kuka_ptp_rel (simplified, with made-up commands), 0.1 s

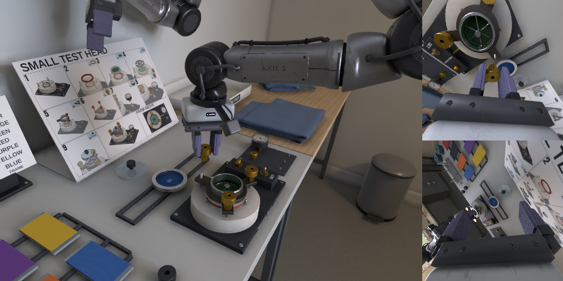R joints 18 10 -43 114 41 -91 35, 375 43 314, 3 54 -84, 37 -79 -50, 94. L joints -38 28 -16 126 11 -81 125, 137 255 145, 0 0 -100, 99 12 0, 26. Torso joints 671. Base. Camera 204 797 464, -13 -87 -49, -99 11 6

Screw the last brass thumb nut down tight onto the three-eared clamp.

R: PTP_REL {A1 0.10, A2 -0.09, A3 0.00, A4 -0.12, A5 0.00, A6 0.03, A7 -0.02}
L: PTP_REL {A1 0.37, A2 -0.16, A3 0.10, A4 -0.94, A5 -0.02, A6 0.60, A7 -0.17}
L: GRIP(15.0)
